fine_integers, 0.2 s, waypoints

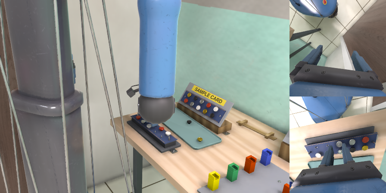R 304 -121 65, 0 0 -100, 57 82 0, 29. L 371 341 137, 0 0 -100, 5 100 0, 94. Base. Camera -652 -490 617, 84 36 -40, 40 -92 2
30397,-12063,6513,9422,29935,57,2889,37140,34139,13671,757,31374,-69,9400,0,0,0

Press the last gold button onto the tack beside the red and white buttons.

31068,-16117,7689,9423,29944,25,2889,37142,34126,13650,758,31376,-67,9400,-2,-6,-1
